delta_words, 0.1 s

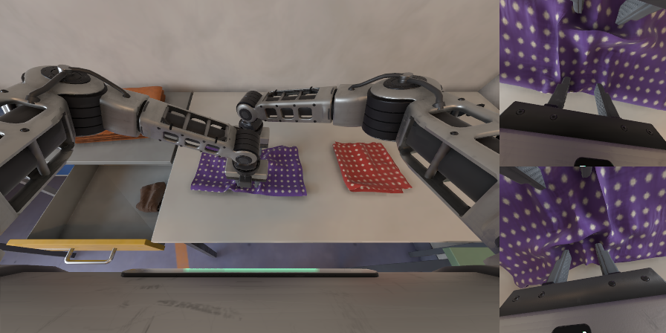R 3 496 365, 0 100 1, -100 0 8, 46. L -6 496 255, 2 100 10, 100 -1 -9, 46. Base. Head 0 57. Camera 1326, 0 84 54, 100 0 0

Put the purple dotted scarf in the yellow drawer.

R right 1 up 19 away 4 tipaway 0 L up 19 near 3 tipaway 0 B500500500
